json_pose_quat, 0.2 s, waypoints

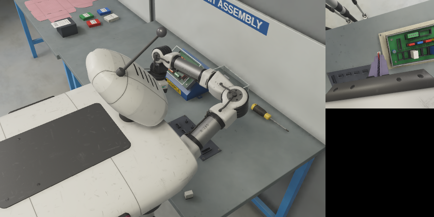R 453 377 116, -26 -1 -96, 0 100 -2, 3. Base. Camera -74 -536 1044, 39 62 -68, 84 -55 -1
{"arm": {"position": [0.453, 0.377, 0.116], "rotation": [0.133, -0.002, -0.991, 0.008], "gripper": 0.003}, "base": [0.000, 0.000, 0.000]}

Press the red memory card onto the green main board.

{"arm": {"position": [0.438, 0.433, 0.109], "rotation": [0.131, -0.002, -0.991, 0.004], "gripper": 0.000}}
